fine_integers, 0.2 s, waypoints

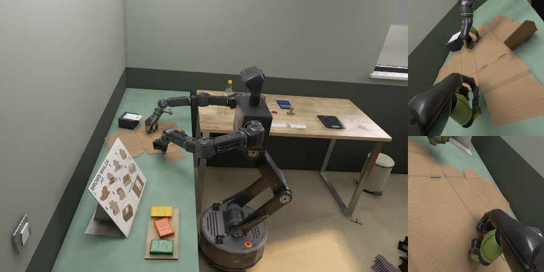R 641 -248 -3, 2 1 -100, 67 74 1, 11, tips 17 29 105, 18 65 106, 6 43 74, -10 40 66, -21 39 60. L 551 51 33, 1 0 -100, -54 84 0, 0, tips 17 -40 105, 23 -50 106, 7 -44 64, -10 -42 57, -22 -41 52. Base. Camera 458 1694 1130, -8 -86 -50, -99 4 9
64074,-24839,-293,11293,29178,173,1056,1721,2853,10490,1769,6490,10629,631,4326,7408,-1013,3999,6608,-2113,3939,5990,55121,5051,3261,-8749,30112,-4,0,1747,-4028,10505,2251,-5004,10620,663,-4373,6384,-1013,-4238,5671,-2201,-4127,5174,0,0,0

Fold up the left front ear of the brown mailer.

63816,-25007,-1502,11281,29258,-18,1398,1747,2650,10717,1666,6716,10923,629,4338,7406,-1021,3986,6597,-2165,3951,5958,55175,5017,3229,-8747,30121,2,40,1747,-3372,11054,1933,-5763,11328,664,-4227,6825,-1015,-4156,5750,-2181,-4156,5092,8,-2,1
